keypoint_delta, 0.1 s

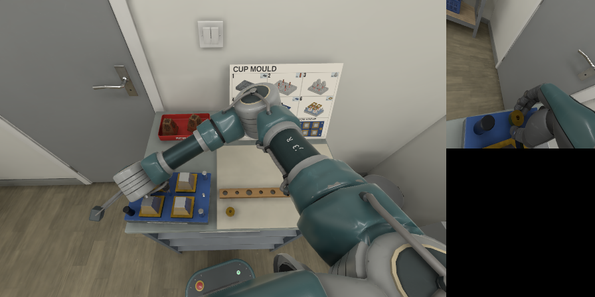R -290 584 237, 0 100 1, -78 -1 63, 25, tips 15 27 125, 24 67 126, 6 66 125, -10 40 66, -21 39 59. Base. Head -16 55. Camera 648, 0 82 57, 100 0 0

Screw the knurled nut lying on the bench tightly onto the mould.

R499500500496500502505501499t500502500i500499500m500499500r500500499l500500500 B500500500
